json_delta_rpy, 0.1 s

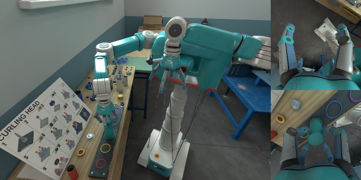R 556 -257 128, -2 0 -100, -47 88 0, 50, tips 0 -32 123, 32 0 123, 0 32 122, -31 0 123. L 418 -22 356, 0 0 -100, 0 -100 0, 126, tips 0 73 123, 73 0 123, 0 -73 123, -73 0 123. Base. Camera 930 87 663, -73 -37 -57, -46 89 2

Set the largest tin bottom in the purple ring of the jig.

{"right": {"grip": 0.51}}
